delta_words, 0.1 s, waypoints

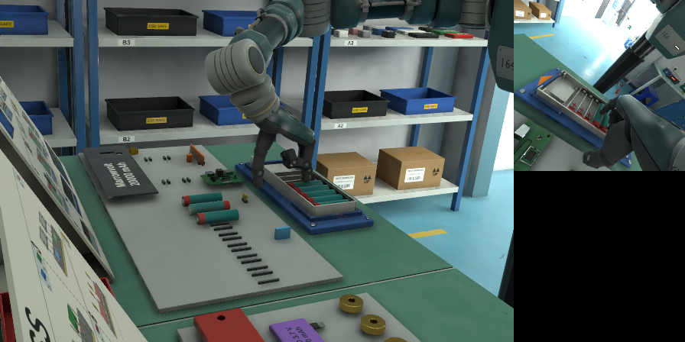R 71 374 982, 1 100 1, 90 -1 43, 51, tips 15 2 124, 15 92 125, 6 44 74, -10 40 66, -21 39 60. Base. Camera 419, 3 35 94, 100 -7 0

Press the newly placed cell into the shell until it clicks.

R down 16 near 1 tipaway 0 open 1t500499500i500500500m500500499r500500499l500500500 B500500500
